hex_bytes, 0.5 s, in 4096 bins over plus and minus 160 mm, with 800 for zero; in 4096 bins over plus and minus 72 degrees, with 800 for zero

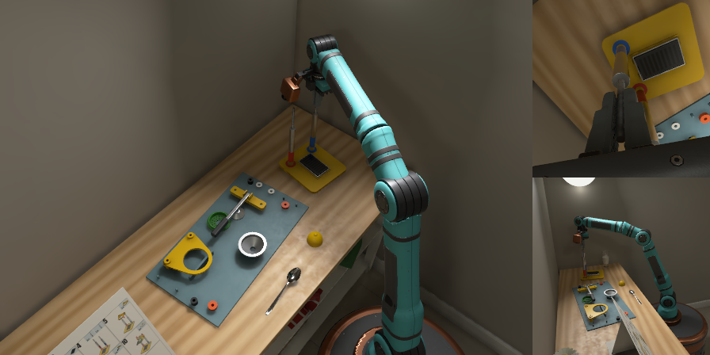R 178 1082 1242, 0 100 0, 50 0 -86, 7. Base. Camera 1347, 0 77 64, 100 0 0

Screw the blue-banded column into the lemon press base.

80780B8067FA7FEE6CFF9800800800
